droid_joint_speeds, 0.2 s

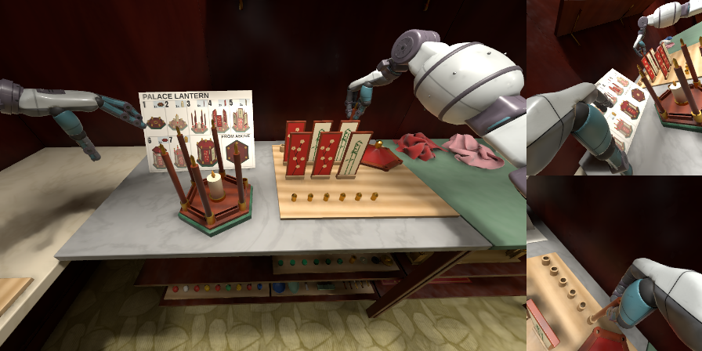R joints 118 44 -56 66 74 -76 -4, 967 -383 180, -1 0 -100, 94 35 0, 2, tips 21 40 153, 24 71 155, 9 54 85. L joints 111 82 -61 106 115 -50 -27, 725 395 206, 25 -24 -94, -66 66 -35, 119, tips 22 14 152, 30 -130 154, 6 -130 154. Torso joints 273. Base. Head -1 39. Camera 266 -2 433, 78 -2 -63, -2 -100 0

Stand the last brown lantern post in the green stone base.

[0.14, 0.00, -0.10, -0.04, 0.07, -0.04, 0.01, 1.00, 0.000, 0.000, 0.000, 0.000, 0.000, 0.000, 0.000, 0.001, -0.010, 0.00, 0.01, 0.00, 0.00, 0.01, 0.00, -0.01, 0.00, 0.000, 0.000, 0.000, 0.000, 0.000, 0.000, 0.000, 0.000, 0.000, 0.000, 0.000, 0.000, 0.00, 0.00, 0.00]
